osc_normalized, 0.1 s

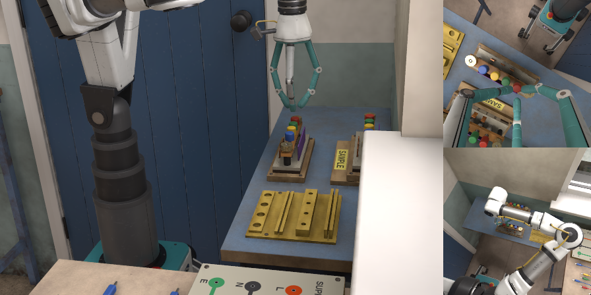R 491 -77 122, 0 0 -100, 0 100 0, 18, tips 0 -15 200, 13 8 200, -13 8 199. Base. Camera 668 -1287 569, -25 88 -41, 97 25 -7

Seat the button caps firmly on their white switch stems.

[-0.002, -0.002, 0.051, 0.000, 0.000, 0.000, 0.72, 0.000, -0.037, 0.000, 0.031, 0.019, 0.000, -0.031, 0.019, 0.000, 0.000, 0.000, 0.000]
